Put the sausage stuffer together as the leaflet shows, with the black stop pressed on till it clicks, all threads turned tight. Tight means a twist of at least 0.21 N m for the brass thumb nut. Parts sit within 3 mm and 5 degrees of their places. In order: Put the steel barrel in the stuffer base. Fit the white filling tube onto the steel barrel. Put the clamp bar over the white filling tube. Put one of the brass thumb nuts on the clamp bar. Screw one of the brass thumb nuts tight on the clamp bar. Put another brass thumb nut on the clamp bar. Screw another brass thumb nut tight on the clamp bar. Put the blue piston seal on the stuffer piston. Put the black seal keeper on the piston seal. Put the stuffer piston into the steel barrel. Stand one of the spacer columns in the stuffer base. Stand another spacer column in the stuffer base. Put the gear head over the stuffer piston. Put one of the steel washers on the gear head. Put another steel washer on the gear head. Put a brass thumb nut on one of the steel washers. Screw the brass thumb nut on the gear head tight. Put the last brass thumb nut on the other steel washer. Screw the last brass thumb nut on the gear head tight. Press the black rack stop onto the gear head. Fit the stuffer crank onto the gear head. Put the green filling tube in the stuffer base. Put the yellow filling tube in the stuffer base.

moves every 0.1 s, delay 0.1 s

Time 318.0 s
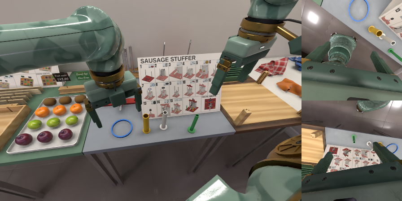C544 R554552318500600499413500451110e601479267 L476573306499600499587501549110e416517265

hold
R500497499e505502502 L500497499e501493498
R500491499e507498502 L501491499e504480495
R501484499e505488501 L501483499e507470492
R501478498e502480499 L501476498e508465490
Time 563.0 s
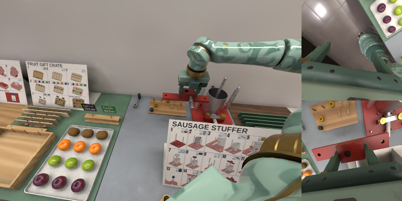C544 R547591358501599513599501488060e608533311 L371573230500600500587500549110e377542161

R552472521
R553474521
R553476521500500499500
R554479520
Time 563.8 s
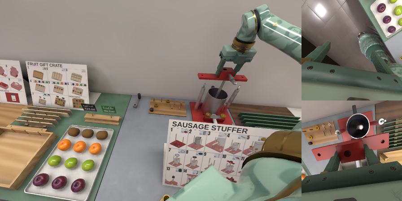C544 R590575374500599514599502490060e616539302 L371573230500600500587500549110e377542161

R520497505500500499500
R509497502
hold
hold
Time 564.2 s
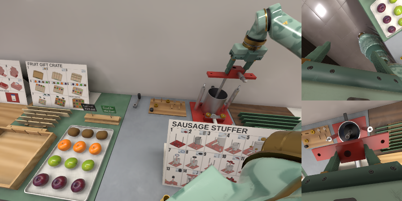C544 R598575376500599514600501490060e616539301 L371573230500600500587500549110e377542161

hold
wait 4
R500499502501500500500
R500501507501500501500
R501503513501500501500
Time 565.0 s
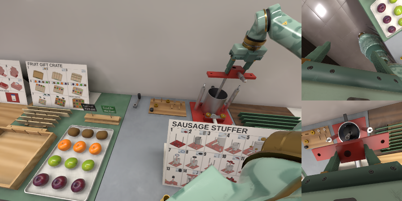C544 R598576378500599514599501490060e616539302 L371573230500600500587500549110e377542161

R501505516502500501500
R501506512
R501505506
R500501501
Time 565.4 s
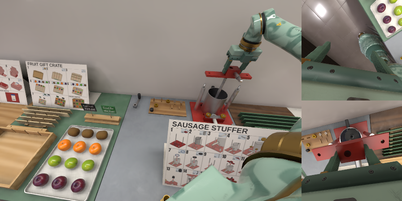C544 R598580383499599516599503490060e614537305 L371573230500600500587500549110e377542161

hold
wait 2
R500498499
R500500499
R500502499500499500500
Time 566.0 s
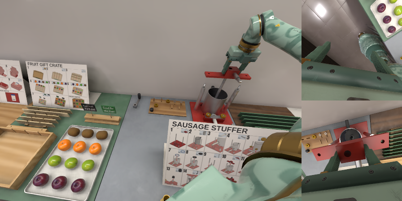C544 R598580383499599516599503490060e614537305 L371573230500600500587500549110e377542161

R499503500
R499503499
R500502499
R500502499
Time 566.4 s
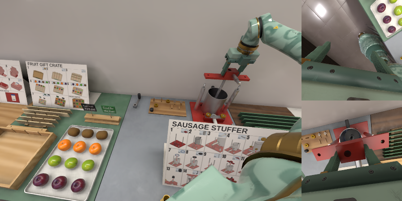C544 R598583383499599516600503491060e614537304 L371573230500600500587500549110e377542161

R500503499
R499503498
R499503498
R499502499
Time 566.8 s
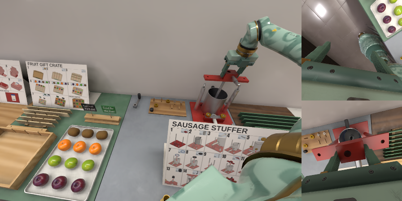C544 R598585383499599516600503491060e614538304 L371573230500600500587500549110e377542161

R500502499
R500502499
R500503498
R499503498
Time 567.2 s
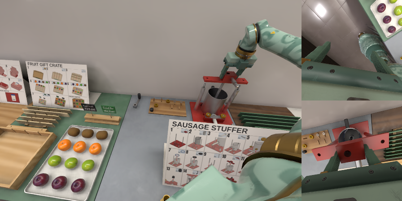C544 R598588383499599516600503490060e614538304 L371573230500600500587500549110e377542161

R499503499
R500502499
R500502499
R500503499
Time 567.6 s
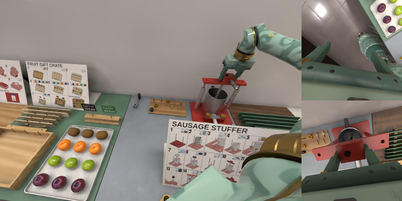C544 R598590383499599516600503490060e614539304 L371573230500600500587500549110e377542161

R500503499
R500503499
R500503499
R500502499501500500500
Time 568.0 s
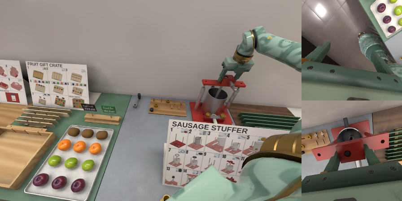C544 R598593383499599516600503490060e614539304 L371573230500600500587500549110e377542161

R499502498502500500500
R499502497503500499500
R500502497503500499500
R500502497502499500500
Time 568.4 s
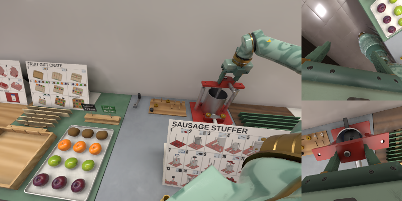C544 R598595383500598519599502490060e616540302 L371573230500600500587500549110e377542161

R500503498
R500504498
R500503498
R499504498499499500500
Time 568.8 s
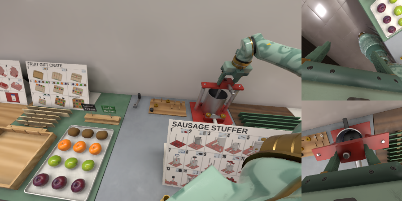C544 R598597383500598521599502490060e616541302 L371573230500600500587500549110e377542161

R500497499500500500500
hold
hold
hold
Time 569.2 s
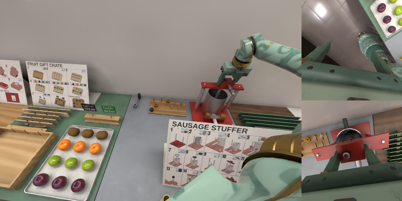C544 R598597383500598520599502490060e616541301 L371573229500600500587500549110e377542161

hold
hold
hold
R500496499500500501500
R501494499499500502500
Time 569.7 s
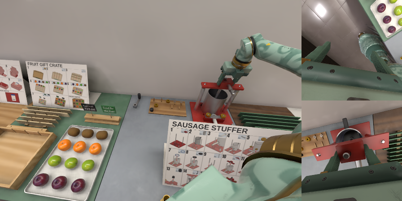C544 R598597383499598520599503490060e616541302 L371573230500600500587500549110e377542161

R501494498499500503500
R501496498499500502500
R501499498
R501501498
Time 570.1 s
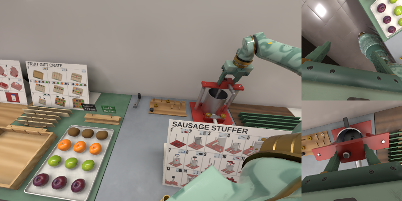C544 R598596383496598519599506490060e616540302 L371573230500600500587500549110e377542161

R501503498
R501504498
R501504499499499499500
R501504499498499498500
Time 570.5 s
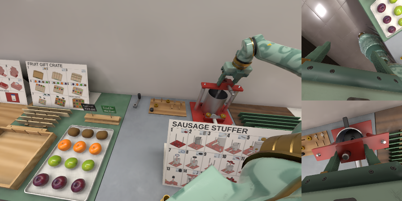C544 R598598383496598519599506490060e616541302 L371573230500600500587500549110e377542161

R500504499498500497500
R500503499498500498500
hold
R501501499
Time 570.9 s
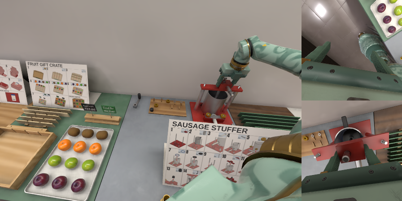C544 R598600383499599516599502490060e614540304 L371573230500600500587500549110e377542161

R501501499500500500500
hold
hold
R500498500
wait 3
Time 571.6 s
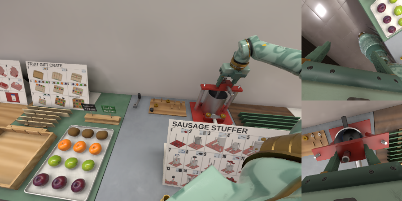C544 R598600383499599516599502490060e614540304 L371573230500600500587500549110e377542161

R500497499
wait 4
R500499500500500500515
hold
hold
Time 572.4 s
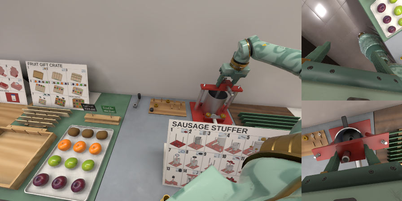C544 R598600383499599516599502490075e614540305 L371573230500600500587500549110e377542161

R500500499
R500498499
R500494499
R500485499
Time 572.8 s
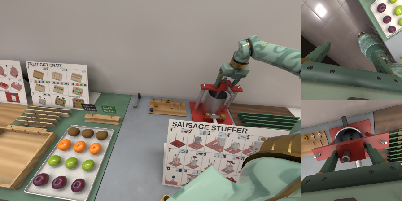C544 R598599383499599516599502490075e614540304 L371573230500600500587500549110e377542161

R500473500
R499463500
R497460500
R485468499500500500460
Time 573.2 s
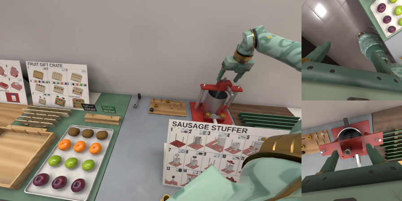C544 R598587383499599516599503490075e614538304 L371573230500600500587500549110e377542161

R465483497500500500460
R450498498501500499470
R444510501502500499500
R444520505503500500500
